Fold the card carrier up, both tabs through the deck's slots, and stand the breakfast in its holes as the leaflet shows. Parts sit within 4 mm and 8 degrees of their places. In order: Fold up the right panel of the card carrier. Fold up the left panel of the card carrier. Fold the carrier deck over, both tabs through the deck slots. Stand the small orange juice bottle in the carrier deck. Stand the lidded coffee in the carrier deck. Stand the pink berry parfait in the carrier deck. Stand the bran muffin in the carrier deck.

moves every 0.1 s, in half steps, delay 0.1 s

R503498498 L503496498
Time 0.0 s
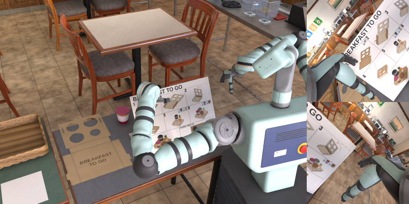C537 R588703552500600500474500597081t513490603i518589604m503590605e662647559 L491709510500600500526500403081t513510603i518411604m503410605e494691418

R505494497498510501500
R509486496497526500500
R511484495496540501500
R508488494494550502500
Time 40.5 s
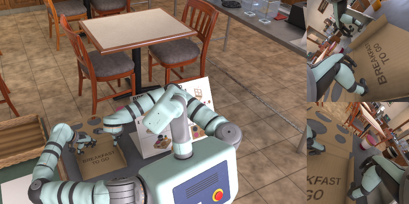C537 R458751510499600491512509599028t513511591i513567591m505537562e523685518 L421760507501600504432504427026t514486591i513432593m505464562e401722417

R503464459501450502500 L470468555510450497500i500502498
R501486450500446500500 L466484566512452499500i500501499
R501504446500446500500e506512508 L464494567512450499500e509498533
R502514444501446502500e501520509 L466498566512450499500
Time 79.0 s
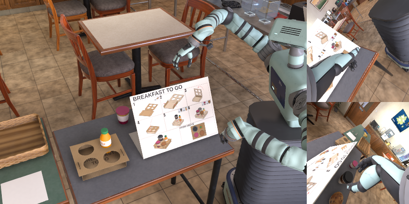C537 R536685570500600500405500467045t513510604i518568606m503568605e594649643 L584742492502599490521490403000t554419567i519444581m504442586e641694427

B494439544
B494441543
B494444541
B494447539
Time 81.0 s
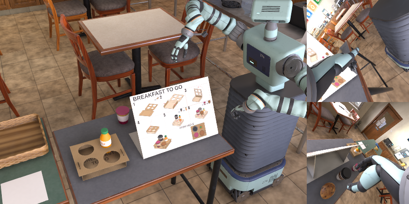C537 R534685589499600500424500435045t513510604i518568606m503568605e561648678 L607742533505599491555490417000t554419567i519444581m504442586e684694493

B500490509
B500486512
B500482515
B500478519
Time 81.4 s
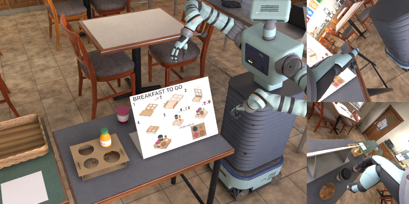C537 R533685589499600500426500433045t513510604i518568606m503568605e557649680 L608742536506599491558490419000t554419567i519444581m504442586e686694499

B501474523
B501471525
B501467528
B501463532
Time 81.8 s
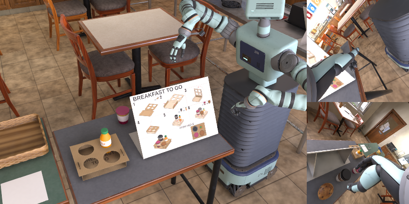C537 R531685590499600500431500427045t513510604i518568606m503568605e548649682 L610742543506599492564490424000t554419567i519444581m504442586e691694512

B501460535
B501456537
B502453540
B502450543
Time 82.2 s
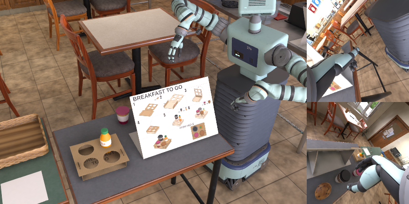C537 R528685591499600500439500421045t513510604i518568606m503568605e538649684 L611742552507599493571490430000t554419567i519444581m504442586e694694526

B502448545
B502445548
B503442550
B503440552
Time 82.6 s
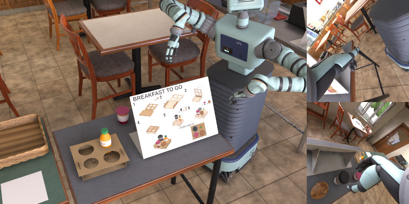C537 R524685591499600500453500412045t513510604i518568606m503568605e516649684 L612742566508599494581490443000t554419567i519444581m504442586e698694557

B503438554
B503435556
B503433557
B504432559
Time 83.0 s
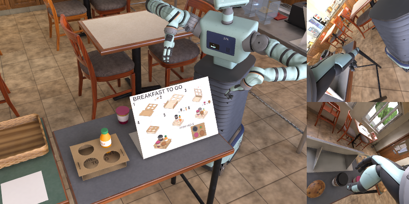C537 R518685591499600500468500405045t513510604i518568606m503568605e495649681 L610742581509599495590490457000t554419567i519444581m504442586e696694587

B504431560
B504429561
B504428562
B504427563
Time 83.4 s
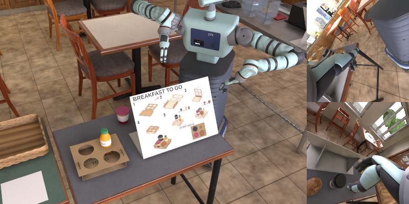C537 R513685589499600500487500401045t513510604i518568606m503568605e473649674 L604742597510599497596490475000t554419567i519444581m504442586e688694619

B504426564
B504426564
B504426564
B505425565
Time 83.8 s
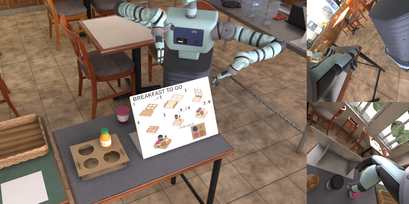C537 R508685587499600500507500400045t513510604i518568606m503568605e452649662 L596742613510599499599490495000t554419567i519444581m504442586e674694651

B505425564
B504426564
B504427563
B504428563
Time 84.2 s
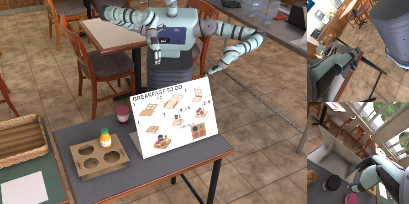C537 R503685583500600500526500404045t513510604i518568606m503568605e434649646 L584742626510599501598490514000t554419567i519444581m504442586e653694679

B504429562
B504430561
B504431559
B503433558
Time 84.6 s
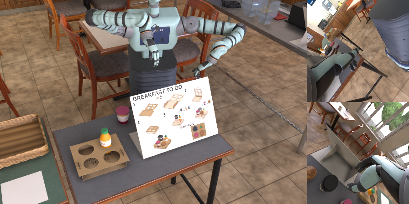C537 R499685579500600500544500410045t513510604i518568606m503568605e420649628 L571742636510599503594490533000t554419567i519444581m504442586e629694701

B503435556
B503436555
B503438553
B503441551
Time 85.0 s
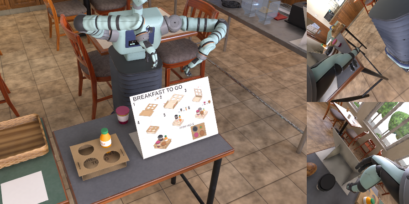C537 R496685575500600499559500419045t513510604i518568606m503568605e410649609 L557742644509599505587490548000t554419567i519444581m504442586e603694717

B503444548
B502446546
B502449544
B502452542
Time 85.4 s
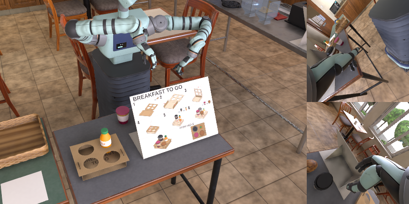C537 R495685571500600500570500428045t513510604i518568606m503568605e404649592 L545742648509599506579490560000t554419567i519444581m504442586e580694727

B502456539
B501459536
B501462533
B501465530
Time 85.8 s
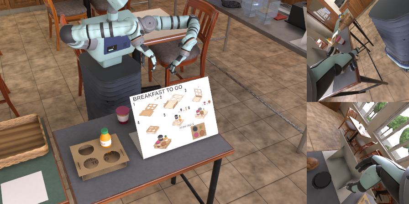C537 R494685568500600500577500436045t513510604i518568606m503568605e402649582 L537742650508599507573490568000t554419567i519444581m504442586e565694732

B501469526
B501472523
B500476521
B500480518
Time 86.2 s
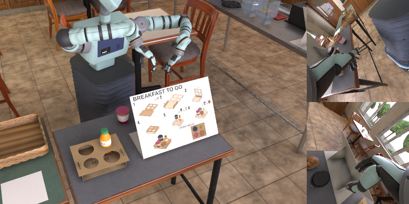C537 R494685565500600500582500443045t513510604i518568606m503568605e400649570 L529742650507599508566490574000t554419567i519444581m504442586e548694735

B500484514
B500488510
B500492507
B500495504
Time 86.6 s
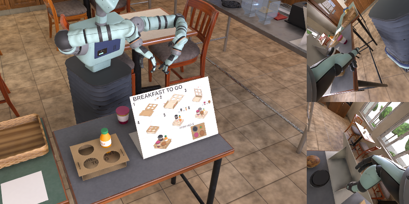C537 R493685564500600500584500445045t513510604i518568606m503568605e400648566 L526742651507599508564490576000t554419567i519444581m504442586e542694736

hold
hold
hold
R504522509499494498500t500495500i500506500m500506500
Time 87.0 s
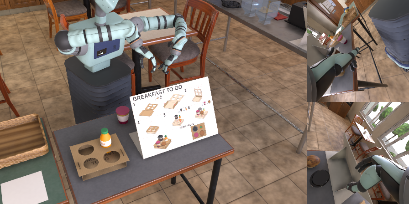C537 R494685565500600499584500446045t513510604i518568606m503568605e400648565 L526742651507599508564490576000t554419567i519444581m504442586e542694736

R509550516498486494500t500489500i500511500m500511500
R516570523497476490500t500484500i500516500m500516500
R522582531496466488500t500482498i500517498m500518499
R524588537498464487500t501485496i500517495m500518496
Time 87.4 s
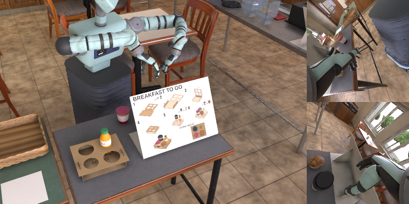C537 R498700570506600497592493462076t513495605i518584606m503584606e401657561 L525742651507599508564490576000t554419567i519444581m504442586e542694736

R524590537497464485500t500486494i500513494m500514495
R519594531497462485500
R512594521498466487500
R505578511497476490500t500498499
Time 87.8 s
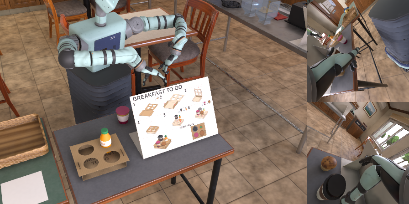C537 R503720576517599498598483487081t513482599i518597600m503597601e402671557 L526742651507599508564490576000t554419567i519444581m504442586e542694736

R501556504498484494500
R497530502499492496500
R497508502
hold
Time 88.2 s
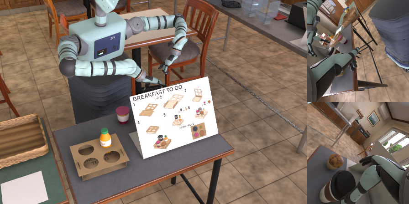C537 R503729577520598499598480495081t513482599i518597600m503598601e402677556 L526742651507599508564490576000t554419567i519444581m504442586e542694736

hold
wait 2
R499498498
hold
hold
